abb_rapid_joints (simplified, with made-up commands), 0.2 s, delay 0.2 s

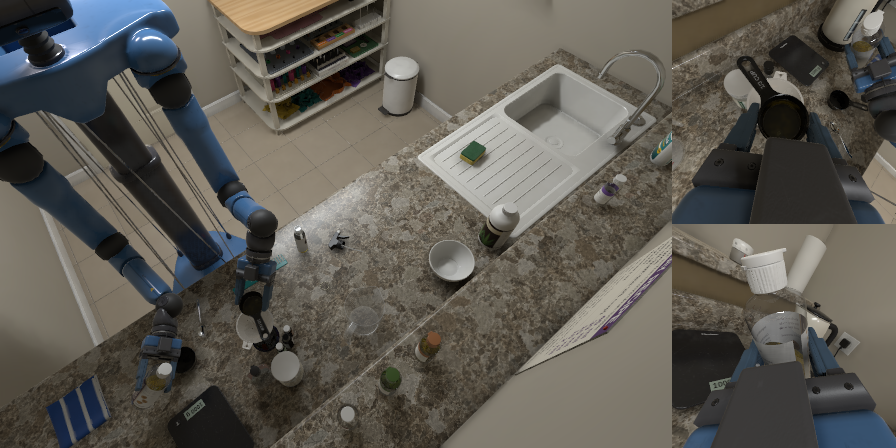R joints -12 10 88 -88 -45 45, 676 -249 182, 84 -54 7, -46 -64 62, 60. L joints -1 29 100 36 -92 -37, 665 72 238, 47 -60 -65, -78 -62 0, 68. Torso joints 761. Base. Camera 1103 79 1215, -43 28 -86, 61 79 -4
T_ROB_R: MoveAbsJ [-12.1,9.8,88.1,-88.0,-44.9,44.9], v10, fine, tool0;
T_ROB_R: g_MoveTo 60.2;
T_ROB_L: MoveAbsJ [-1.2,29.1,99.8,36.2,-91.7,-36.8], v10, fine, tool0;
T_ROB_L: g_MoveTo 67.5;
Set_torso [761.0];
Set_base [0.0,0.0,0.0];

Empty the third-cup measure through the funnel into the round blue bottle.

T_ROB_R: MoveAbsJ [-12.1,10.0,86.7,-92.4,-45.5,49.4], v100, fine, tool0;
T_ROB_R: g_MoveTo 54.5;
T_ROB_L: MoveAbsJ [-5.1,36.1,93.3,22.0,-92.5,-43.2], v300, fine, tool0;
T_ROB_L: g_MoveTo 66.2;
